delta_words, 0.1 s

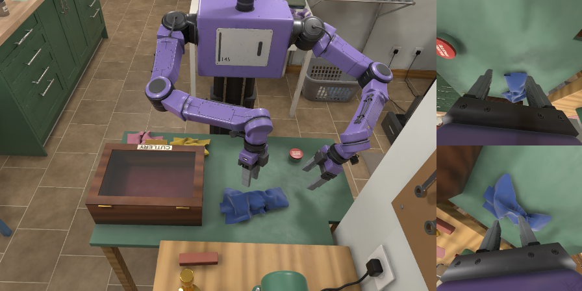R 135 803 600, -1 98 -22, 61 18 77, 39. L 349 844 641, -45 89 0, 0 0 -100, 70. Base. Camera 931, 3 73 68, 100 -4 0

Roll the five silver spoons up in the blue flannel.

R left 11 down 2 near 15 tipaway 1 cw 10 tipright 2 open 3 L left 12 up 4 near 10 tipright 4 B500500500
